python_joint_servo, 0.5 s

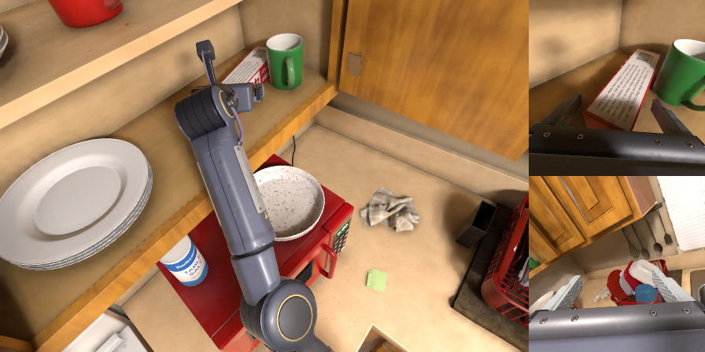R joints -4 -43 -20 121 48 50 124, 318 -266 1383, 84 54 -7, 47 -78 -41, 110. L joints 76 28 74 15 135 -68 -20, 373 789 1472, 71 56 -43, 62 -79 0, 110. Torso joints 594. Camera 35 355 1823, 42 48 -77, 65 -75 -11
right.servo_j([-0.067, -0.742, -0.354, 2.105, 0.831, 0.870, 2.161])
right.gripper.move(0.110)
left.servo_j([1.320, 0.485, 1.288, 0.260, 2.365, -1.180, -0.351])
left.gripper.move(0.110)
torso.move(0.594)

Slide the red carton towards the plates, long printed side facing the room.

left.servo_j([1.336, 0.483, 1.294, 0.278, 2.372, -1.169, -0.343])
left.gripper.move(0.098)
